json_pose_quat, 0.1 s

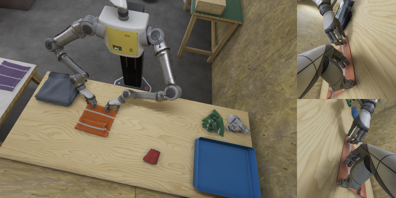R 488 -222 23, 47 -2 -88, 28 95 12, 46, tips 14 20 134, 24 81 135, 6 82 135, -12 83 131. L 509 -27 24, 46 -8 -88, -7 99 -12, 45, tips 14 -20 134, 25 -82 136, 6 -81 135, -11 -83 131. Base. Camera 874 257 1150, -43 0 -90, -17 98 8
{"right": {"position": [0.488, -0.222, 0.023], "rotation": [0.240, 0.151, 0.959, 0.025], "gripper": 0.046, "thumb": [0.014, 0.020, 0.134], "index": [0.024, 0.081, 0.135], "middle": [0.006, 0.082, 0.135], "ring": [-0.012, 0.083, 0.131]}, "left": {"position": [0.509, -0.027, 0.024], "rotation": [0.236, -0.049, 0.969, -0.051], "gripper": 0.045, "thumb": [0.014, -0.020, 0.134], "index": [0.025, -0.082, 0.136], "middle": [0.006, -0.081, 0.135], "ring": [-0.011, -0.083, 0.131]}, "base": [0.000, 0.000, 0.000]}

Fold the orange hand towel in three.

{"right": {"position": [0.490, -0.222, 0.021], "index": [0.024, 0.082, 0.135]}, "left": {"position": [0.510, -0.027, 0.022], "gripper": 0.046, "thumb": [0.014, -0.019, 0.134], "index": [0.024, -0.082, 0.136]}}
